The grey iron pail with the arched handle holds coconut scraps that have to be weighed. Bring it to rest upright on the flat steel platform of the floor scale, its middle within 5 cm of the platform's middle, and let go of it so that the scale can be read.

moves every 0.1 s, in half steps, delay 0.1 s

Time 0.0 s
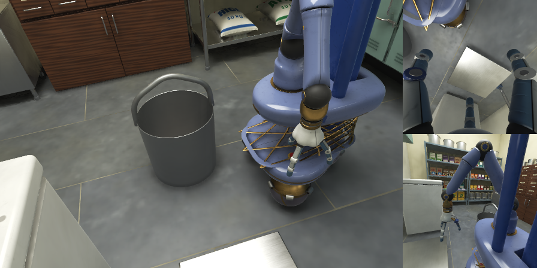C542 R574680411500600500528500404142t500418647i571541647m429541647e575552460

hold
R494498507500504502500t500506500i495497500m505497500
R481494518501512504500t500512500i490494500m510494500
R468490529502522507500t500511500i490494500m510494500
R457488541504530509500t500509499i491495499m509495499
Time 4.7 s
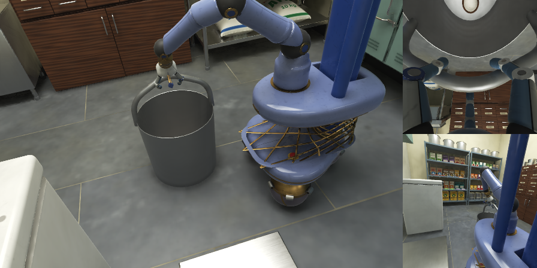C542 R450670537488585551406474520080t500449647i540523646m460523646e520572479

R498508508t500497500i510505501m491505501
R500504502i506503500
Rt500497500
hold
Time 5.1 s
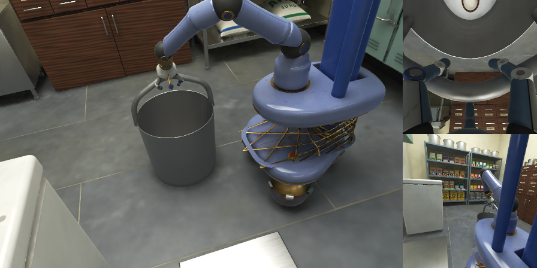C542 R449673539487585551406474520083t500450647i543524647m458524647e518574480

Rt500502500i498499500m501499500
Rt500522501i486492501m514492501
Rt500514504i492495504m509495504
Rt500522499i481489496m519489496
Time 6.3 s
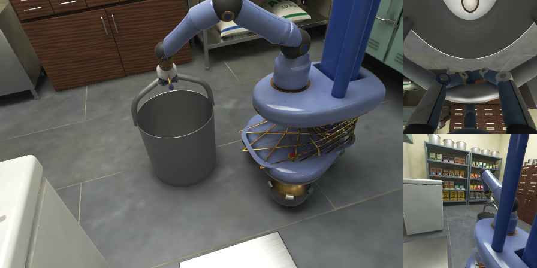C542 R449674539487585552406474520000t500499643i508506638m493506638e518574480

Rt500523482
Rt500526475
R499490504t500526475m513489488
R499478504
R497462503t500509490
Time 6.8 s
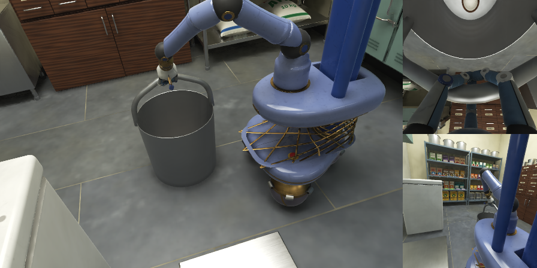C542 R449674539487585552406474520000t500502642i508508638m493509638e518574480

R499446504t500510488
R500436502
R500426498m514490488
R502420492m514490488
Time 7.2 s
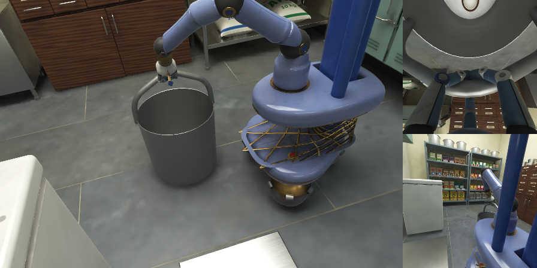C542 R449668540487585552406474520000t500497642i508503637m493505638e521571481

R502444492
hold
hold
R503478495
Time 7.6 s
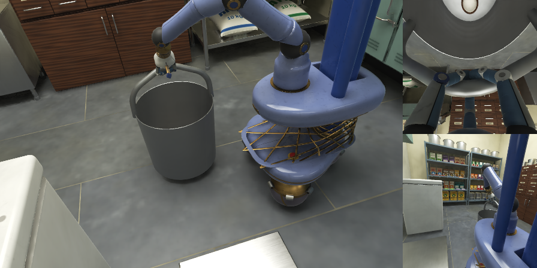C542 R449660539487585552405474519000t500496642i508502637m492504639e524567481

R505470487500498500500
R507462479500496500500
R509450471498492500500
R511442464498490500500
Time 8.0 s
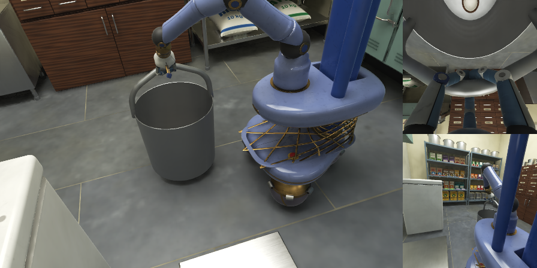C542 R449658537486584552405473518000t500496642i508502637m492504639e526566480

R514440452500488500500
R515442444500486498500
R518440432499484498500
R522440425498480500500
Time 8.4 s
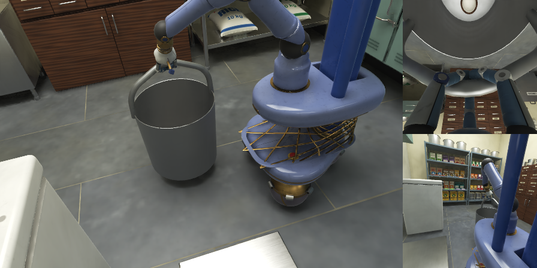C542 R451649528481584550404473509000t500496642i508502637m492504639e534559479

R524448417498478500500
R526460410499476498500
R530472400500474498500
R531478394500470498500
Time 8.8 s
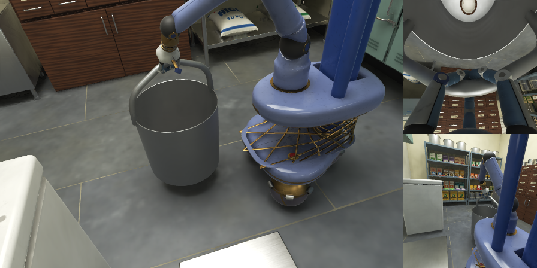C542 R455642511473585546404473493000t500496642i508502637m492504639e545553477

R534482391499470498500e543488486
R536484391499470498500e538490487
R538482392499470498500e536490494
R538480394498470500500e531490499
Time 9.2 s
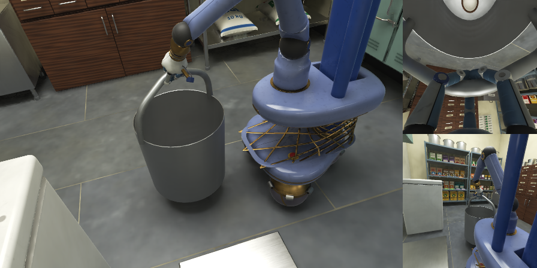C542 R462642487463584539408473471000t500496642i508502637m492504639e556550473

R540482394500470500500e527494498
R542482395500470498500e523496497
R542482395500470498500e519498496
R541480397499470498500
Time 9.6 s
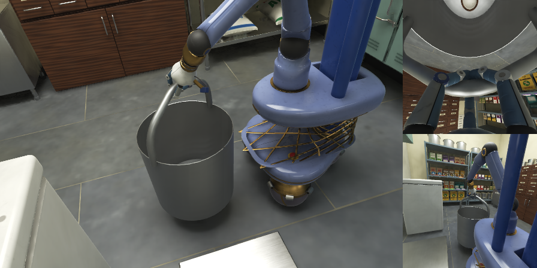C542 R469642464455584530417473451000t500496642i508502637m492504639e563548472

R544480395499468498500
R543480397500468500500
R544480395500470500500
R545480398500470498500
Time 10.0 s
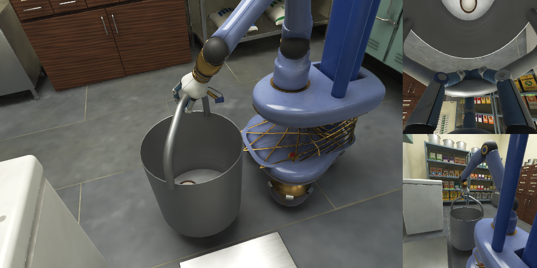C542 R477642441450584518431473433000t500496642i508502637m492504639e567548469

R545482400500470498500
R547482398499470498500
R547480398499470498500
R547478400500468500500
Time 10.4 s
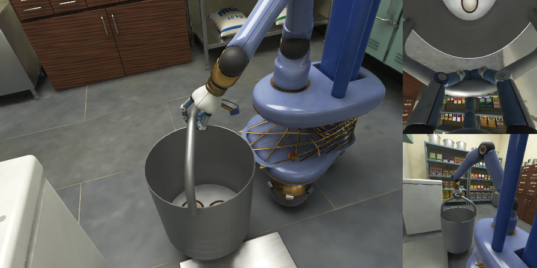C542 R486642417447585507447473419000t500496642i508502637m492504639e569550465

R549480401500468500500
R549480401500470498500
R546478402500470498500
R549478401500468500500
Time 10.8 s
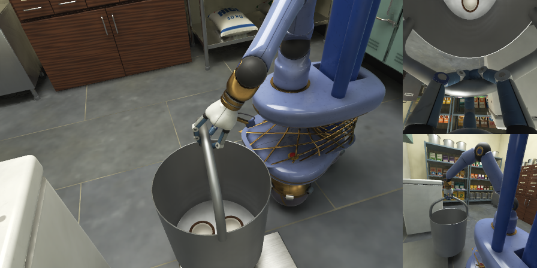C542 R495642395447585495467474409000t500496642i508502636m492504639e570554459

R549478401498468500500
R548478403498470500500
R548476403500470500500
R548476403500470500500
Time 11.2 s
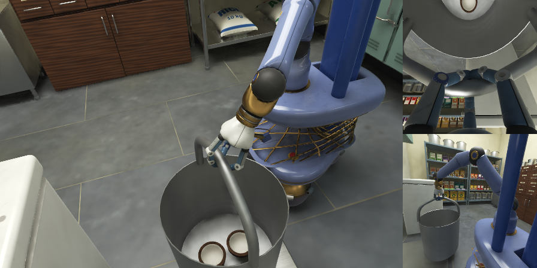C542 R505642372450585483489474404000t500496642i508502636m492504639e570559451

R544474410498470500500
R542474418498472500500
R540476427498476501500
R536480437498480501500
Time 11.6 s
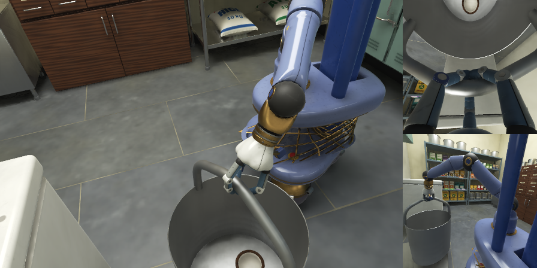C542 R515642351455585473510474404000t500496642i508502636m492504639e568568443

R530484443498482500500
R526488451500484500500
R521492462500486502500
R519494472498488501500
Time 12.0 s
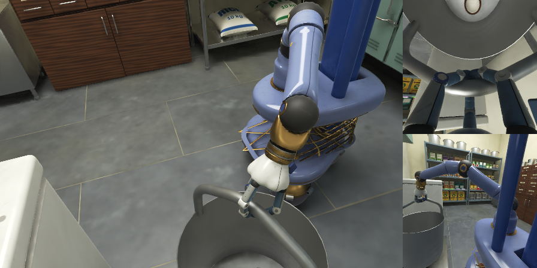C542 R521645337460585467523474406000t500496642i508502636m492504639e567577436

R513494479498492500500
R512494486500494500500
R507494496
R504492501
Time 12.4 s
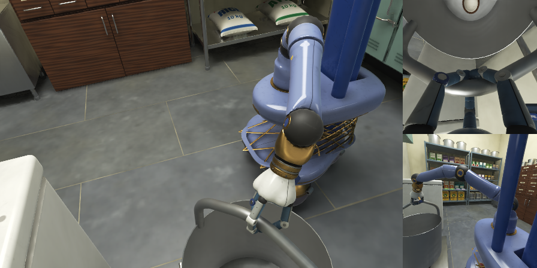C542 R524650331463585464530474408000t500496642i508502636m492504639e566583433

R503490505
R502492507
R502498507
R504502507t500515488
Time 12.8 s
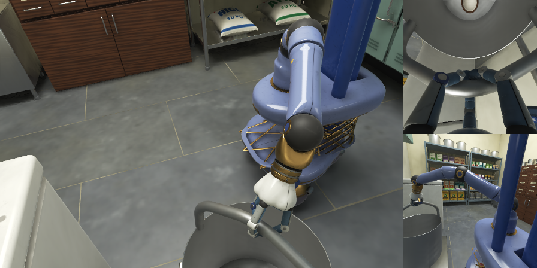C542 R524651330462585463530473408000t500496642i508502636m492504639e566584432

R504502507t500513488
Rt500512489
R503502505t500511490
Rt500511490
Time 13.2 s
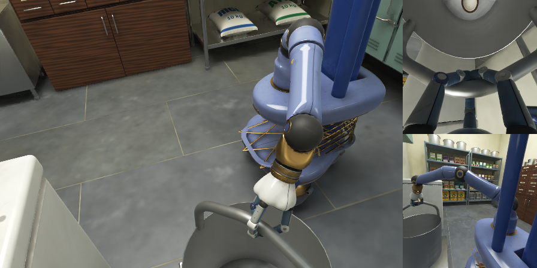C542 R524652330462585463530473409000t500496641i508502636m493505639e566584432

hold
R501520504t500508493i489495493m510492492
R500522502t500503498i497499498m503498498
R500518502t500498501i502502501m498502502
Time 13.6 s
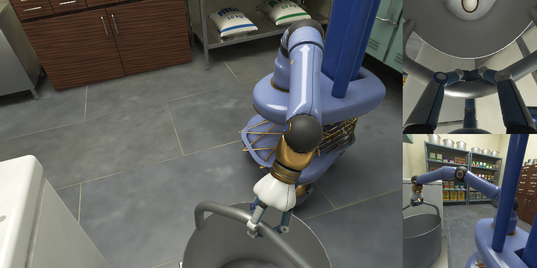C542 R524652330462585463531473409000t500496640i508502636m493504638e566585432

R500512502t500487503i513509507m488509506
R500508502500500500500t500479504i520514509m481513507
R500506500t500476504i524516508m477514506
Rt500480502i523515504m478512504
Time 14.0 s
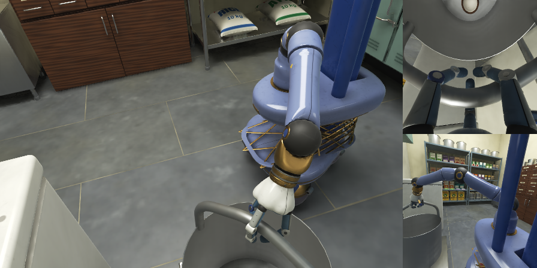C542 R524655330462585463530473408023t500482644i519509642m483511643e566586431

R500500500t500480501i520513502m480511502
R500496502t500481501i519511501m481510501
R500494502t500481500i517510500m483509500
R503488503t500482500i516509500m484509500
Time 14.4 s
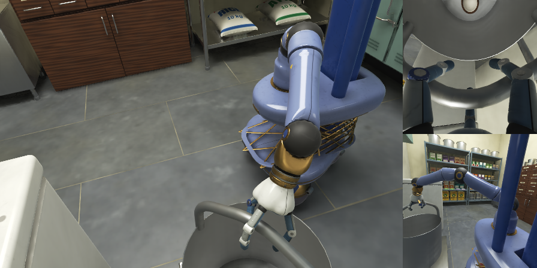C542 R523655330462585463530473408082t500455647i545526647m458525647e566586431

R510478509t500483500i516509500m484509500
R517466516t500485500i516509500m484509500
R525448526t500483500m487508500
R533434533t500486500m492504499
